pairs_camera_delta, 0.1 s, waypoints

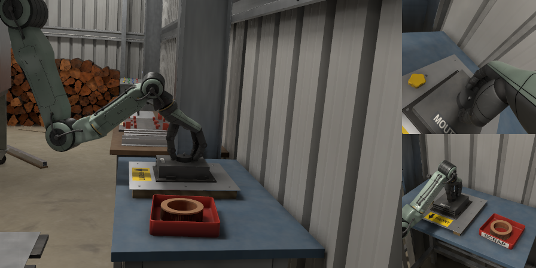R -59 70 1420, -7 98 18, 91 -1 42, 50, tips 19 23 148, 28 93 150, 5 92 150, -16 87 146. Base. Camera 401, 7 -98 -18

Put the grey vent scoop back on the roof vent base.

position x=+2 y=-24 z=-3 rotation rx=-0.1 ry=+0.2 rz=+0.2 grip=+6 thumb thumb_x=+0 thumb_y=+0 thumb_z=+1 index index_x=+0 index_y=-2 index_z=+0 middle middle_x=+0 middle_y=-3 middle_z=+0 ring ring_x=+0 ring_y=+2 ring_z=+0 | base forward=+0 left=+0 turn_left=+0.1
